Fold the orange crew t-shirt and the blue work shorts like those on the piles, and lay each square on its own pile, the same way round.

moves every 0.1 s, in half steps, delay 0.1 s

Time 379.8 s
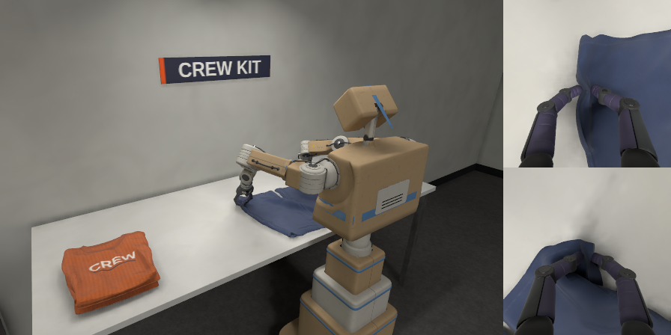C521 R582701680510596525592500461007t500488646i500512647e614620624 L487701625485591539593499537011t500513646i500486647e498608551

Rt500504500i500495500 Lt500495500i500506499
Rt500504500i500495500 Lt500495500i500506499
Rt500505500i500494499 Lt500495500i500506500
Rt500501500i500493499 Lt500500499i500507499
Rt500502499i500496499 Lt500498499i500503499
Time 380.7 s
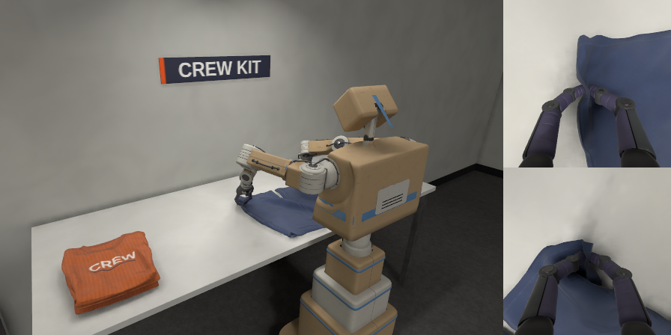C521 R583701680510596525592500461001t500491646i500509647e614620624 L487701625485591539593499537000t500508646i500491647e498608551

R507500493i500460471
hold
hold
hold
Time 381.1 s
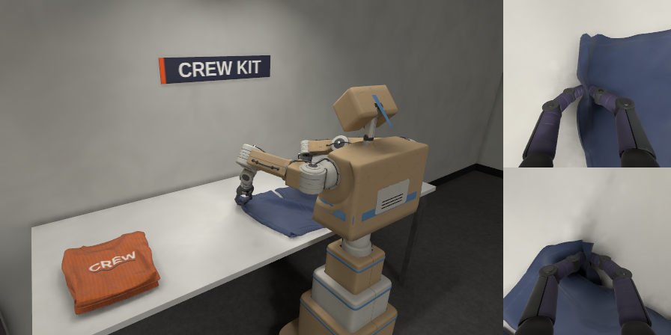C521 R583701680510596525592500461000t500491646i500508647e614620624 L488701625485591539593499537000t500508646i500492647e498607551

R512490501504494500500 L500492496498498500500
R517482508508488499500 L498480496500496502500
R526466517512482497500 L498464496500494502500e495494491
R527454523514476498500t500524487i500466479 L497454494502492502500t500476486i500534478e491488489
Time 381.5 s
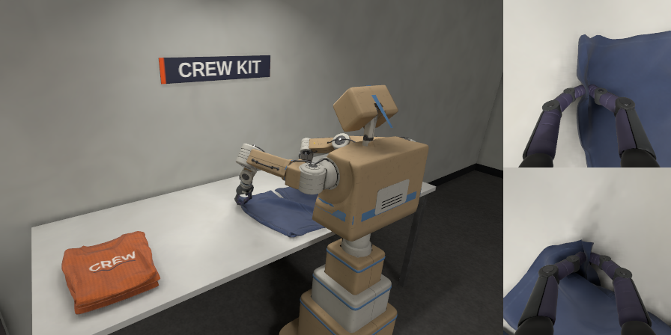C521 R583700681510596528593501464000t500491646i500508647e617617627 L487700625485591538593500538000t500508646i500492647e498606550

R529448528514472502500t500518491i500473485 L495452491502492502500t500481490i500527485
R529454528510470501500t500517491i500474486e563464546 L491454491502490502500t500482491i500525486
R531458530506468501500t500516492i500477488 L487456488502490502500t500485493i500521489
R531460532504468500500t500515493i500479489 L486458486502488500500
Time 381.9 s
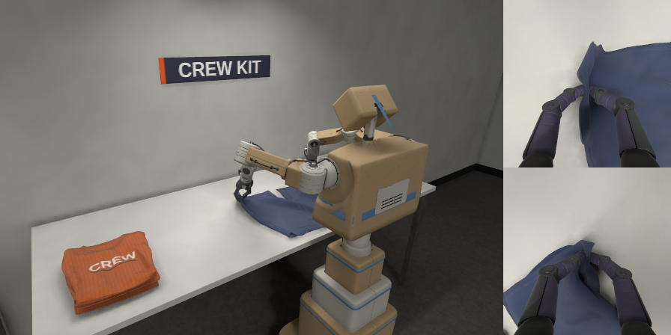C521 R588691687504592539598504482001t500491646i500508647e631605640 L486691624481590539590500543000t500508646i500492647e496602548

R531458532504468502500t500516492i500477488 L484458486504488502500
R532462532504470502500t500515493i500478489 L482460486504488502500
R533466530504472502500t500516492i500477488 L482464484502490502500
R531470528504474500500t500519491i500473485 L480468484502492500500
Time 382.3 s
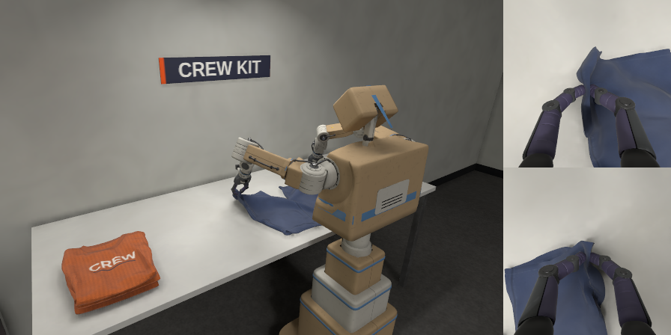C521 R594683694494591541600505505001t500491646i500508647e644599646 L482683622477589539586500550000t500508646i500492647e494598544

R524476521502480500500t500515493i500479489 L486476486502494500500
R516482514502486500500 L487482488502494502500
R509488507502492502500
hold
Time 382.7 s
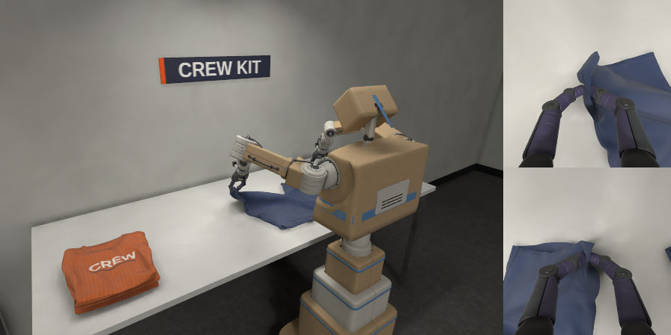C521 R598678699487590542598505519001t500491646i500508647e653595648 L478678619475589539584500554000t500508646i500492647e492595541

hold
hold
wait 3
L500496496
hold
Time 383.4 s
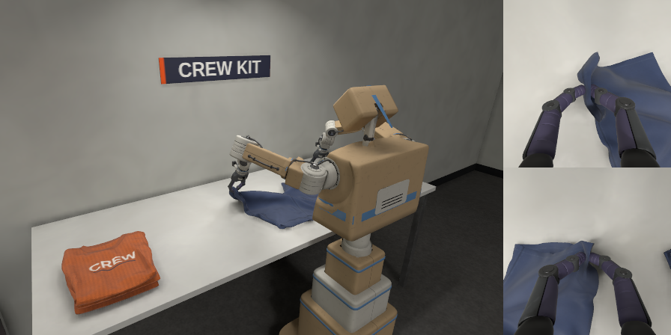C521 R598678700486590542598505521001t500491646i500508647e654595648 L478678619474588539584501555000t500508646i500492647e492595541

hold
L500498498
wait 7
R502504504502498498500 L499500506502500500500
R499512510 L498506514504502502500
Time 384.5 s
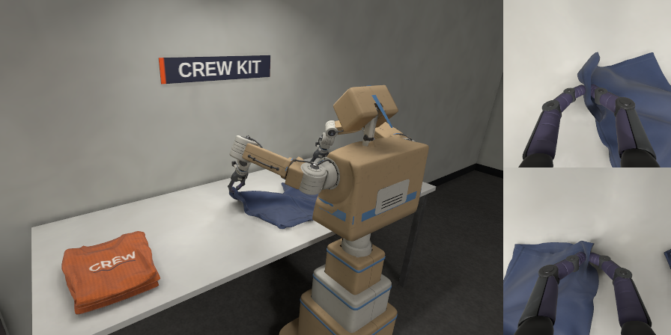C521 R598678700486590542598505521001t500491646i500508647e654595648 L478678619474588539584501555000t500508646i500492647e492595541

R494522517504496498500 L497512524505504505500
R491526523506494499500 L498514530507506505500
R491530523508494499500 L500516534511506505500
R491530521510494501500 L500518534511506505500t500482491i500525486
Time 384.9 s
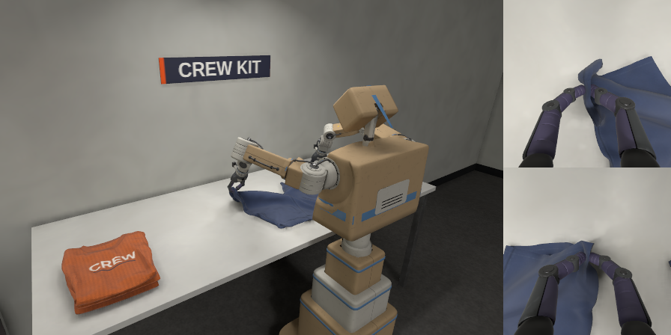C521 R597683704486589544597503524001t500491646i500508647e651599648 L477681625473586543585500552000t500508646i500492647e493598543

R490534517510494501500 L500518534511504505500t500483492i500523488
R490534517510494501500t500516492i500477488 L502518536511504507500t500484493i500522489
R490534515512494501500t500515493i500478489e486544498 L506518535513504508500t500485493i500521489
R493534511512494499500t500516492i500477488e490544497 L506518535513504508500t500483492i500523488
